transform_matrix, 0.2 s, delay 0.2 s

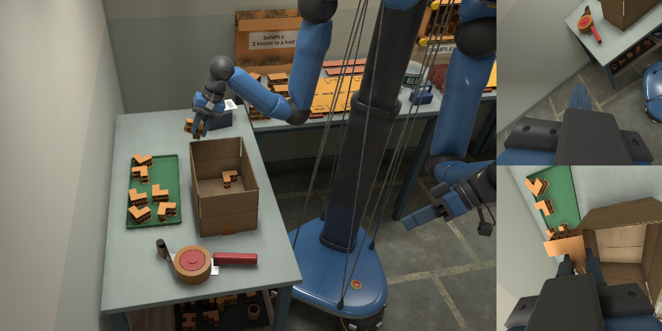R 326 -482 252, 28 -24 -93, -50 79 -36, 23. L 506 189 337, 36 -67 -65, -85 5 -52, 0. Base. Camera 1234 98 1048, -69 -30 -66, -43 90 3
right matrix: -0.817 -0.505 0.278 0.326 -0.568 0.786 -0.243 -0.482 -0.096 -0.356 -0.930 0.252; gripper: 0.023
left matrix: -0.383 -0.852 0.356 0.506 -0.739 0.052 -0.671 0.189 0.554 -0.521 -0.650 0.337; gripper: 0.000
base: 0.000 0.000 0.000

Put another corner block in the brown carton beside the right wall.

right matrix: -0.788 -0.535 0.304 0.336 -0.607 0.759 -0.238 -0.416 -0.103 -0.372 -0.923 0.251; gripper: 0.020
left matrix: -0.383 -0.852 0.356 0.506 -0.739 0.052 -0.671 0.188 0.554 -0.521 -0.650 0.337
